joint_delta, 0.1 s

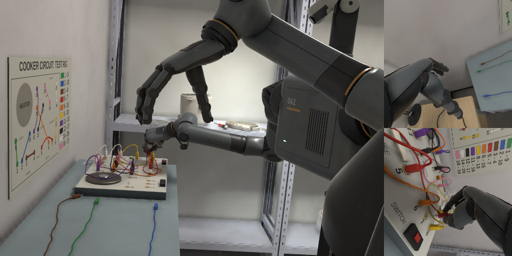R joints -30 34 36 107 21 -41 -20, 331 -737 84, 5 -68 -74, 98 -11 17, 0, tips 15 37 123, 24 57 124, 6 45 63, -14 43 56. L joints 63 71 -31 124 71 -97 60, 547 184 372, 0 0 -100, -100 0 0, 96, tips 17 13 122, 29 -106 123, 6 -107 125, -18 -107 121. Torso joints 689. Base. Camera 769 811 468, -37 -91 -17, -93 36 8

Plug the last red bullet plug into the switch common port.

R485489503512500506498500t504509497i499491497m500500500r500500500 B500500500
